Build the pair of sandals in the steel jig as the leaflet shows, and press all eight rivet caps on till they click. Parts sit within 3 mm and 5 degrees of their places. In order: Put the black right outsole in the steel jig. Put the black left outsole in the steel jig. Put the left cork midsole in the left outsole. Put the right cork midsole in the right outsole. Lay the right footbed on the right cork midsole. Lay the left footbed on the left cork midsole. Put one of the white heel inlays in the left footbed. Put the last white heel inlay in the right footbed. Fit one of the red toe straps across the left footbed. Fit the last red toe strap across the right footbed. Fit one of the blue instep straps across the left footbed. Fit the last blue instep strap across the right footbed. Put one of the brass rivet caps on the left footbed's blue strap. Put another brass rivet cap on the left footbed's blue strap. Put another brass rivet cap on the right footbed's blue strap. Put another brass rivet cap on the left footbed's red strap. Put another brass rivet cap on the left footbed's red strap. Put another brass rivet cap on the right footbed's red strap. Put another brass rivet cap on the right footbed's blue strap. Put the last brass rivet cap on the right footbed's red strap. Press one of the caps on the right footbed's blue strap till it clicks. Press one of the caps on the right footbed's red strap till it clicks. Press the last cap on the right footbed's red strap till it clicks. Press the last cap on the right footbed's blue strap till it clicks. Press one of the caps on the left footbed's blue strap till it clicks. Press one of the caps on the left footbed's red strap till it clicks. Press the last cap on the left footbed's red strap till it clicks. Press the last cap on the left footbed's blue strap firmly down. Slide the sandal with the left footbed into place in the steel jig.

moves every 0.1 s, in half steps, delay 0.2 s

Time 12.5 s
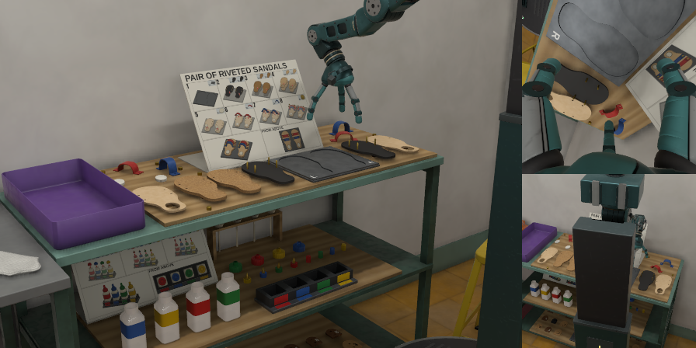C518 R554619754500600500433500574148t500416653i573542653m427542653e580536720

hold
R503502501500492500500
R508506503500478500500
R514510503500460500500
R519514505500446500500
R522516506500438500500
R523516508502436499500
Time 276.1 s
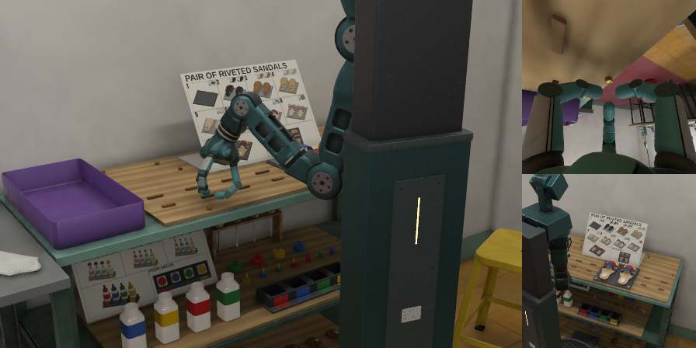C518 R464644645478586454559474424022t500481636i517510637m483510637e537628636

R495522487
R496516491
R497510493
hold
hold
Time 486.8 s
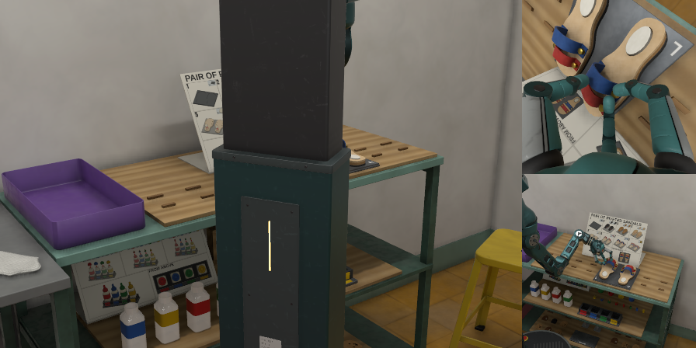C518 R522632722539586533433551446027t500462645i514508644m490506644e511619638

hold
hold
Rt500503499
Rt500505500
Rt500505500
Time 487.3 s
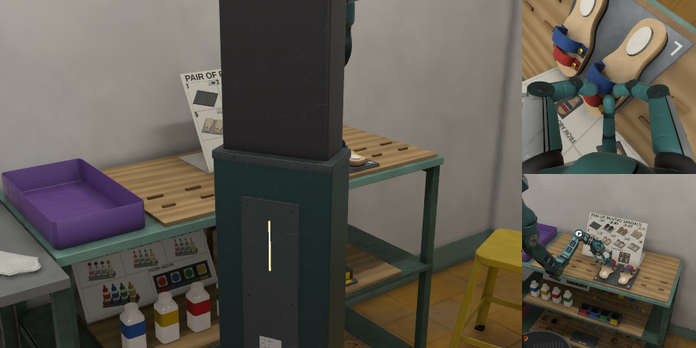C518 R522632722539586533434551446019t500473637i514508644m490506644e511619638

Ri490494492m510494492
Rt500505500i501501491m494504491
Rt500503500i503502490m491505490
Ri504502491m490506491
Ri503502497m494503497
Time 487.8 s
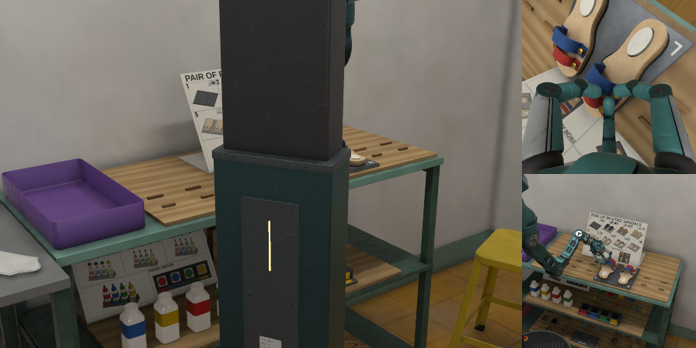C518 R522632722539586533434551446018t500481637i514508636m486508636e511619638

Ri501501502m500500502
Ri500500503
Rm502499503
Ri499500501
Rt500495504i495497502m505497502
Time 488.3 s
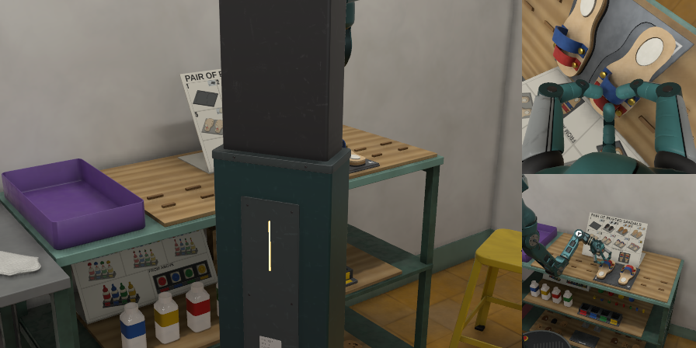C518 R522632722539586533434551446023t500481637i517510636m482510636e510619638

Rt500473512i502501505m498501505
Rt500472510i514508506m486508506
Rt500470507i514508506m486508506
Rt500477503i515508505m485508505
Rt500485502i514508504m485509504
Rt500493501i511507503m484509503
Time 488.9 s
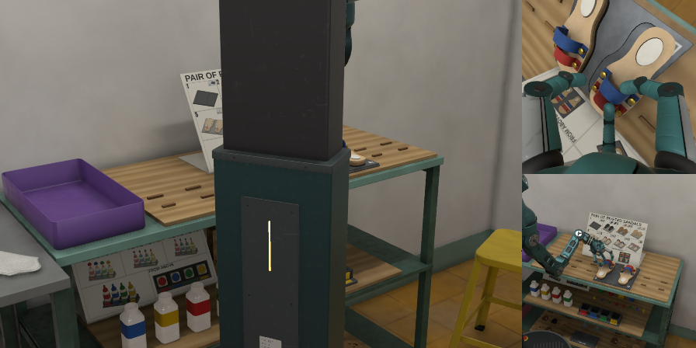C518 R522632722539586533434551446061t500447649i528516643m473516643e510619638

Rt500495501i509505503m487507502
Rt500493502i506503503m491505503
Rt500495501i505503502m494503502
Rt500496500i505503502m495503502
Rt500498500i505503502m495503502
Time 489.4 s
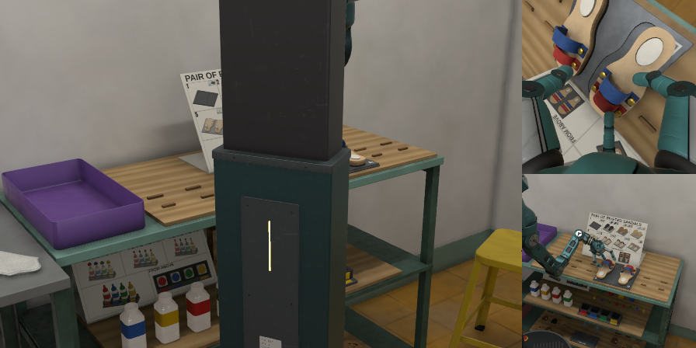C518 R522632722539586533434551446098t500431652i543525649m454527649e510619638

Ri505503502m495503502
Ri505503502m497502502
Rm495503501
Rm494503501
Rm494503501
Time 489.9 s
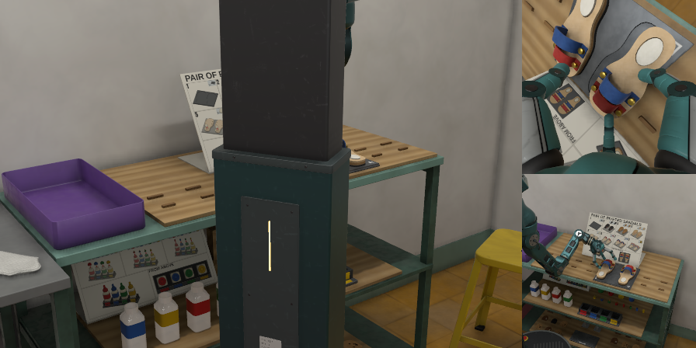C518 R522632722539586533434551446113t500428652i551530652m446531652e510619638

Rt500501500m494503501
Rm494503500
Rm494503500
hold
hold
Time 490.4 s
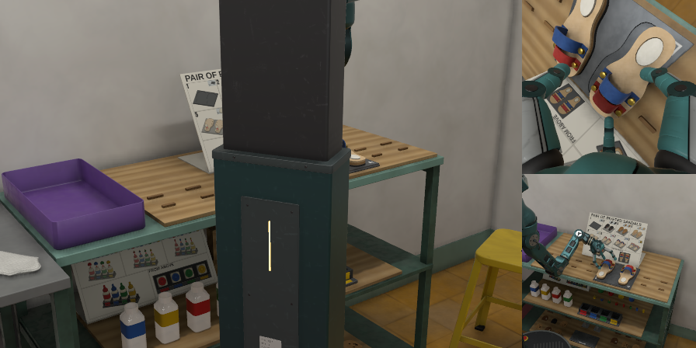C518 R522632722539586533434551446119t500429652i552530652m437536653e510619638

hold
R498502501493504509500
R497502503487508521500
R496504506481512532500
R493508505473514539500
R493506505472514542500
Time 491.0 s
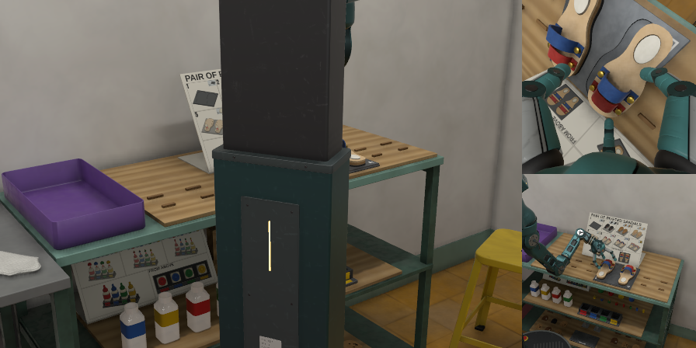C518 R521633722532591526427541445121t500429652i552530652m434538653e511616643

R493504505473514539500
R494504502478510531500
R496502502484508519500
R498502501491504510500
hold
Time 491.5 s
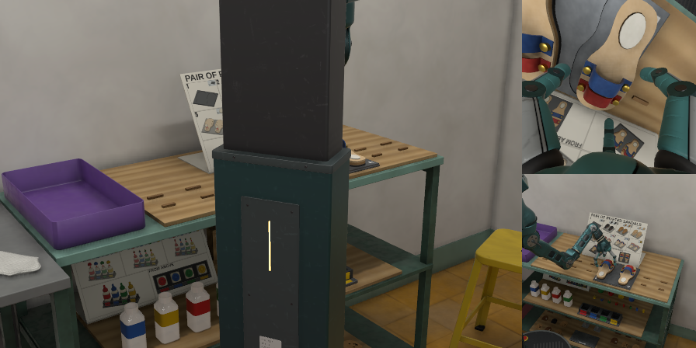C518 R519635722503600502414504449121t500429652i552530652m434538653e515608655

hold
hold
hold
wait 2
R500516500
R500534500
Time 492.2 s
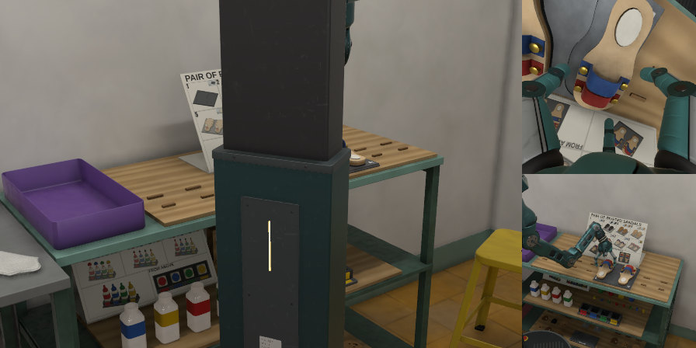C518 R519635722500600500413500450121t500429652i552530652m434538653e515607656

R500540500
R501534502
R500524500
R500514500
hold
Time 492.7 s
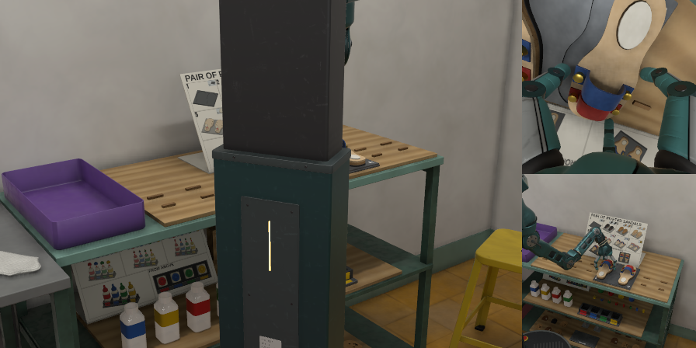C518 R519643722500600500413500450121t500429652i552530652m434538653e515609654

hold
hold
Rt500507500i493496500m504498500
hold
Rm504498500
Rt500505500i493496500m504498500
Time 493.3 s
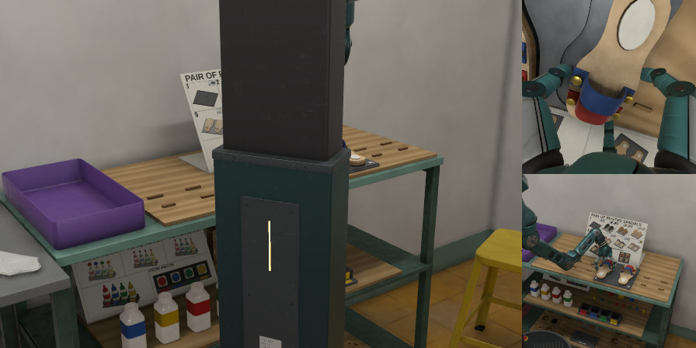C518 R519644722500600500413500450113t500434652i548528652m437537652e515610653

Rt500507500i491495500m505497500
Rt500508500i489494499m506497500
Rt500509500i489494499m508496501
Rt500511500m510494501
Rt500513501i489494499m511494502
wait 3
R506498504500502500500
R515498509500504500500
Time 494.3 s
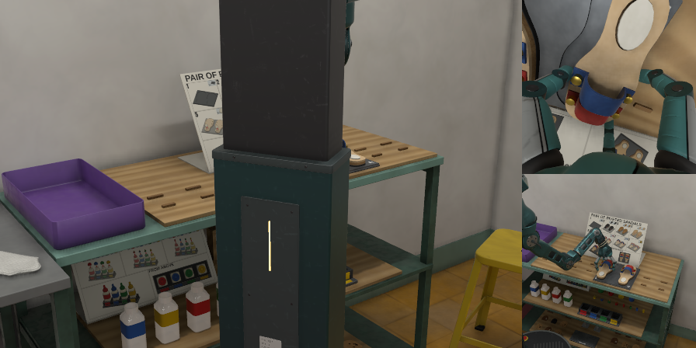C518 R519644722500600500413500450110t500435652i547527652m438536652e515610653

R520498511
R520498511500502500500
R516498508500502500500
R511498506
hold
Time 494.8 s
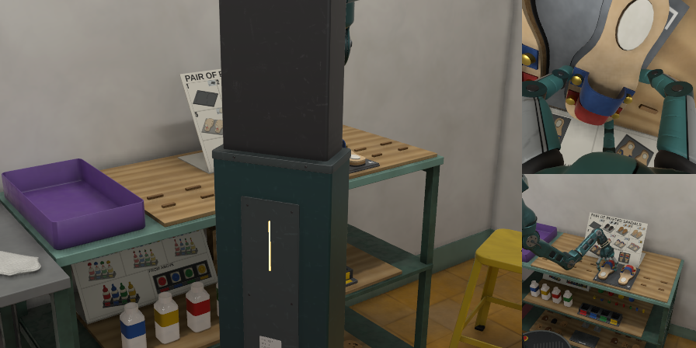C518 R522644725500600500412500452110t500435653i547527652m438536652e517608655

hold
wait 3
R499496498
hold
hold
R500498500
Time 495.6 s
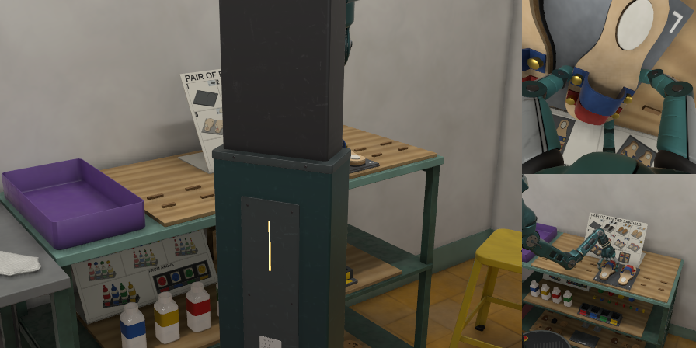C518 R523643725500600500412500453110t500435653i547527652m438536652e518608656

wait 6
R503498501
R503500501
R500502500
R500504500
hold
R500502500
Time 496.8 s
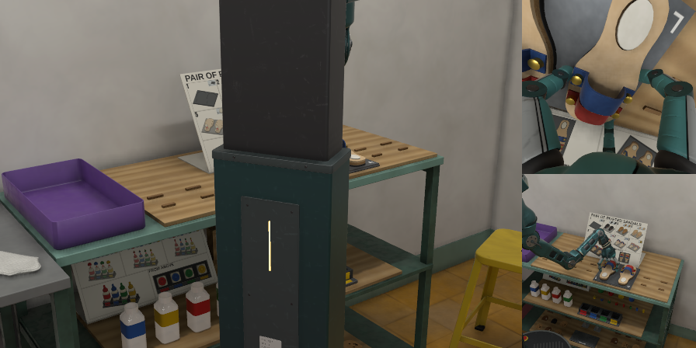C518 R523644726500600500412500453110t500435653i547527652m438536652e518608656

hold
R499500498
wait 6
Rt500493500i508505500m497502501
Rt500492499i510506499
Rt500491499i511506499
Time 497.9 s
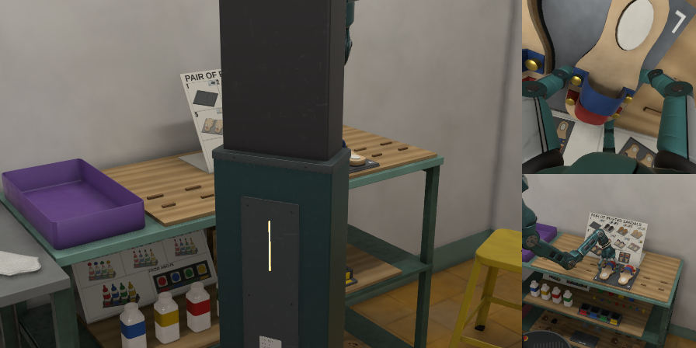C518 R523645725500600500412500453111t500435653i547527653m438536652e518608655

Rt500494499i504502499m496502499
Rt500497500i499499500
Rt500500501i497498501m498501500
Rt500502501m499501500
hold
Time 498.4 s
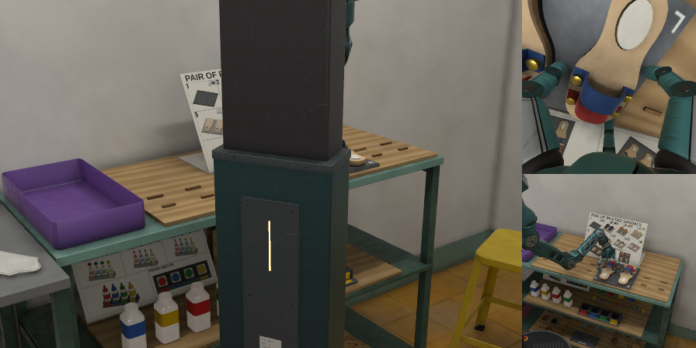C518 R523644725500600500412500453128t500424652i555532652m432539652e518608655

Rt500502500
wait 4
R500502500
hold
hold
hold
R502478499
R502452499
